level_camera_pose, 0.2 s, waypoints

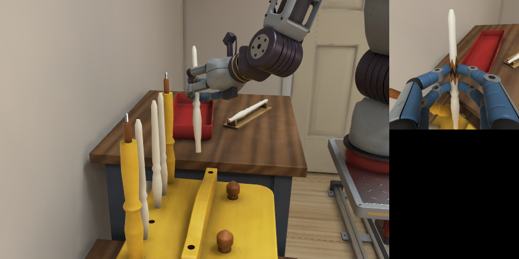R 7 250 911, -56 46 69, 83 28 48, 9, tips 18 -13 145, 18 12 144, -18 14 145, -18 -14 145. Base. Camera 1191, 0 36 93, 100 0 0
R502563478444546569583528548009t500500500i500500500m500500500r500500500 B500500500

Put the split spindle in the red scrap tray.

R500564491447556564585536538000t500509496i500487494m500484493r500515493 B500501500
